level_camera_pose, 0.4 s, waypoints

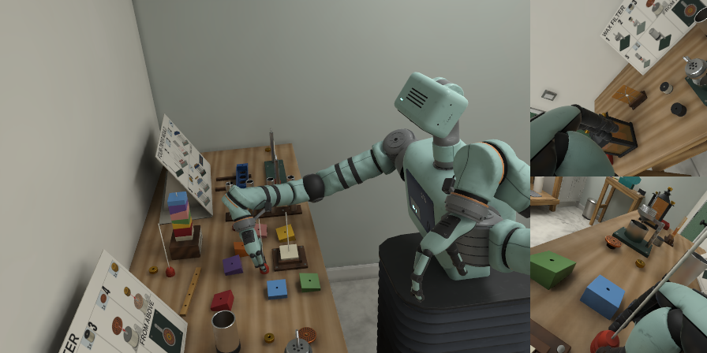R -78 829 1007, 27 96 0, 1 0 -100, 8, tips 13 24 104, 13 52 105, 6 37 55. L 243 526 568, 10 98 -19, 90 -1 43, 81, tips 13 10 103, 18 -89 104, 3 -90 105. Base. Camera 1748, -4 47 88, 100 9 0
R481707502527596500501500400008t500500500i500500500m500500500 L561631392510598481590499543081t500500500i500500500m500500500 B500500500

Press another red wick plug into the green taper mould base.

R481688502528596500501500400000t501513496i502488496m500501498
